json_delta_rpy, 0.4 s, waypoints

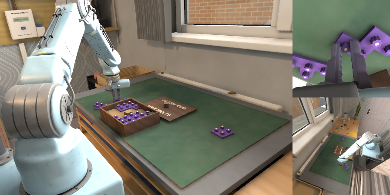R 443 464 27, 0 0 -100, 89 -45 0, 12. Base. Camera 13 -511 431, 49 79 -37, 83 -55 -8

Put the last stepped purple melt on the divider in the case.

{"arm": {"position": {"x": -2.0, "y": -12.4, "z": 31.8}, "rotation": {"roll": -0.3, "pitch": 0.4, "yaw": -0.5}, "grip": 0.13}, "base": {"forward": 0.1, "left": -0.2, "turn_left": 0.0}}
